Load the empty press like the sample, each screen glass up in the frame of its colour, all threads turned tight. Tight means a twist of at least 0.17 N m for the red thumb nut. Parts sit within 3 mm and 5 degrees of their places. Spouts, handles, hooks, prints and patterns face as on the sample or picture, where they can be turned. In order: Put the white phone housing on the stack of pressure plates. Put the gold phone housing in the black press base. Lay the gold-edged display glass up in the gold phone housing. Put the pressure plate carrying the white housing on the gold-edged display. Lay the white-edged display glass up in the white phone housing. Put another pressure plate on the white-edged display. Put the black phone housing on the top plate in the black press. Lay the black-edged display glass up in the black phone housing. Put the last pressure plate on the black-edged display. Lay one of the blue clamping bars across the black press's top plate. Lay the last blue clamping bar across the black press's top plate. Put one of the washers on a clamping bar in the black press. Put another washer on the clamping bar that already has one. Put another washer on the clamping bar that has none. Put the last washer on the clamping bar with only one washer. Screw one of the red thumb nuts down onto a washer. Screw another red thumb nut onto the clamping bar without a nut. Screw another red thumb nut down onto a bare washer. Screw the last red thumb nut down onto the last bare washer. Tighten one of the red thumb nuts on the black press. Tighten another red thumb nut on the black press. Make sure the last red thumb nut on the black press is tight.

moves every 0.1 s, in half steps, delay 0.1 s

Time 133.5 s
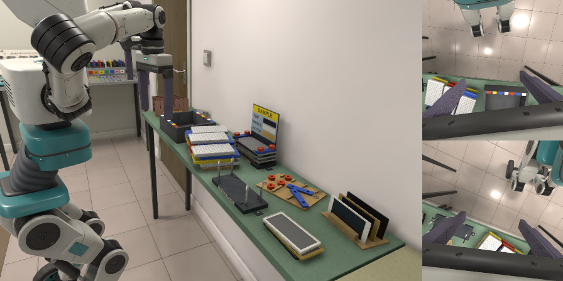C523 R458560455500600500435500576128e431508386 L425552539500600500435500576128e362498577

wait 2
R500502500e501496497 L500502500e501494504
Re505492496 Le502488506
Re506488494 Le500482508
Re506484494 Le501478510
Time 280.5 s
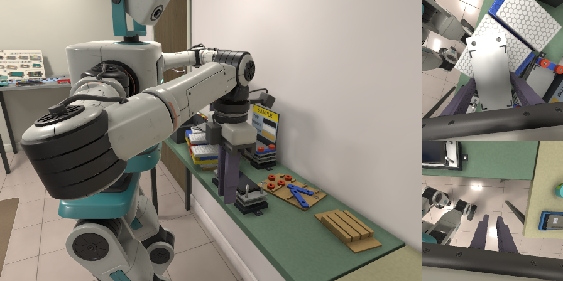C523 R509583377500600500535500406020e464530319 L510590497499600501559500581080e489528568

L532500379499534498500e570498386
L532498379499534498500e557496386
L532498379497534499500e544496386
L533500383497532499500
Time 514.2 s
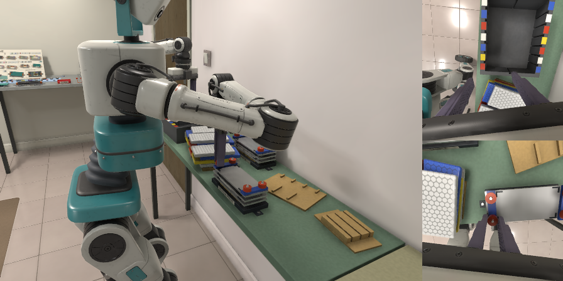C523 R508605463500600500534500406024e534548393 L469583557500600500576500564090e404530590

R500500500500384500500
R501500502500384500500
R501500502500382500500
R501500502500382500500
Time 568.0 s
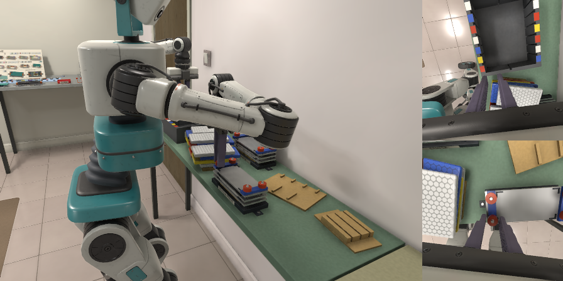C523 R508605463500600499534499406030e534547393 L469583557500600500590500544023e403530590

R500500500500388500500
R500500500500388500500
R500500500502388499500
R500500500502388499500
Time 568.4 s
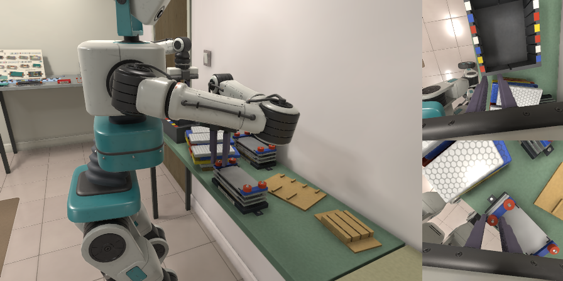C523 R508605463500600499593500462030e535545393 L469583557500600500590500544023e403530590

R500500500500388500500
R500500500500390500500
R501500502500392500500
R500500500500404500500
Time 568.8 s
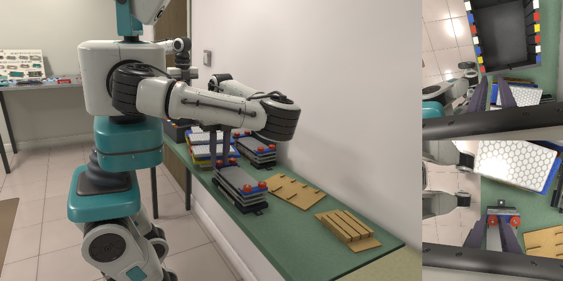C523 R508605463501600500590499544030e535543393 L469583557500600500590500544023e403530590

R500500500500422500489
R500500500500452500500
R500500500500478500500
hold
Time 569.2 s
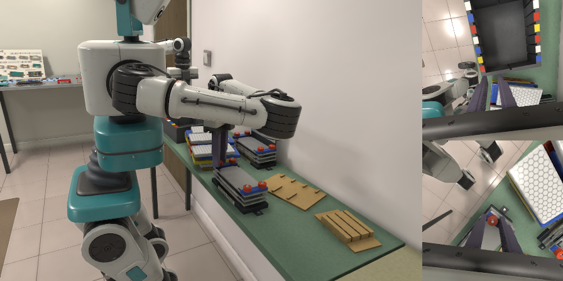C523 R508605463501600501552499585029e535542392 L469583557500600500590500544023e403530590

hold
hold
R500500500500500500495
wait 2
R500500500500532500500e501494502
R500500500500566500500
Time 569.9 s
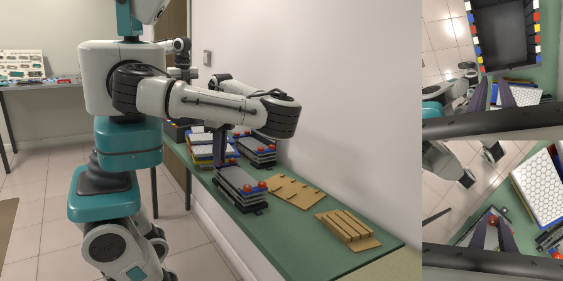C523 R508605463501600501549499587023e535542392 L469583557500600500590500544023e403530590

R500500500500590500500
R500500500500606500500
R500500500500614500500
R500500500500614500500
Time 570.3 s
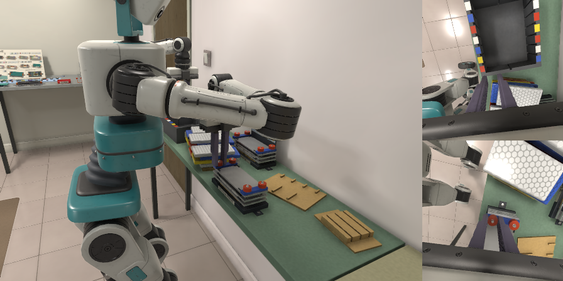C523 R508605463501600500591499541023e535542393 L469583557500600500590500544023e403530590

R500500500500614500500
R500500500500614500500
R500500500500614500500
R500500500500616500500
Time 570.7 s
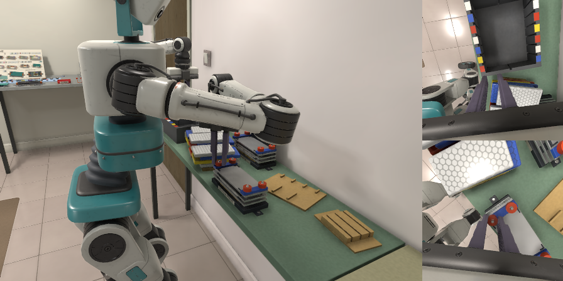C523 R508605463501600500591499458023e535545393 L469583557500600500590500544023e403530590

R500500500500616500500e499506498
R500500500500614500500
R500500500500614500500
R500500500500616500500
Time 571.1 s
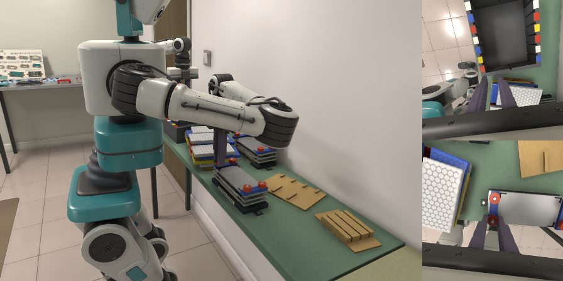C523 R508605463500600499528499404023e534547393 L469583557500600500590500544023e403530590

R500500500500616500500
R500500500500612500500
R500500500500598500500
R500500500500580500510
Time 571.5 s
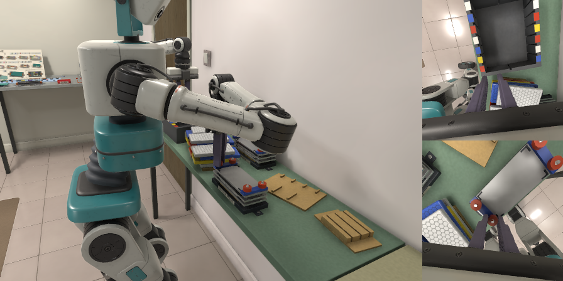C523 R508605463499600500446499416023e533550393 L469583557500600500590500544023e403530590

R500500500500546500500
R500500500500516500500
hold
hold
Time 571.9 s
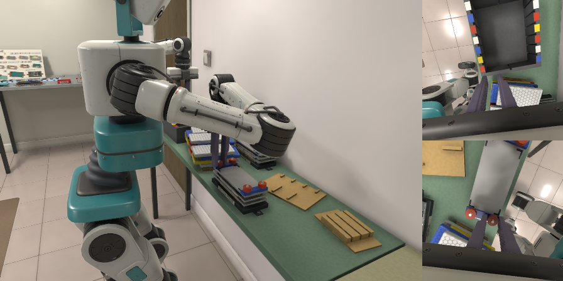C523 R508605463499600500419499441033e533552393 L469583557500600500590500544023e403530590

hold
R500500500500494500500
R500500500500484500500
R500500500500460500500
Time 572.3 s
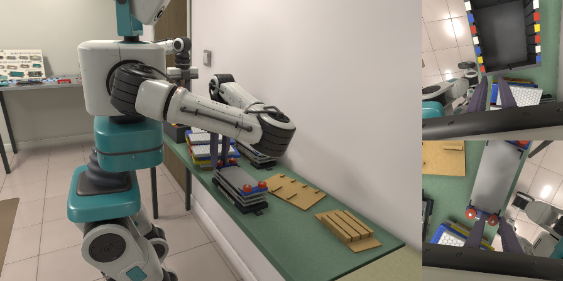C523 R508605463499600500421499439033e533552393 L469583557500600500590500544023e403530590

R500500500500434500500
R500500500500410500500
R500500500500394500500
R500500500500388500500
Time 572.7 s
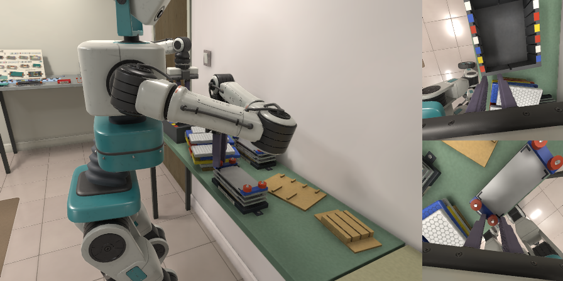C523 R508605463500600499465499406033e533550393 L469583557500600500590500544023e403530590

R500500500500386500500
R500500500500386500500e505480496
R500500500501386502500
R500500500501386502500
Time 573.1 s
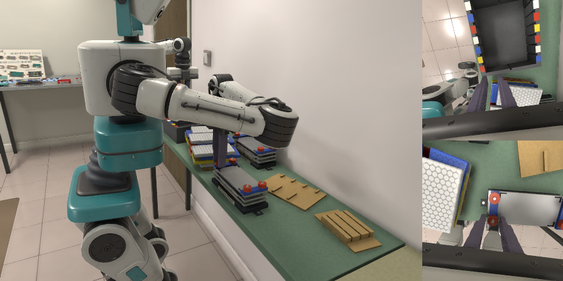C523 R508606463500600499547499412033e534547394 L469583557500600500590500544023e403530590

R502500499500384500500
R502500499502384499500
R500500500502386499500
R500500500500386500500
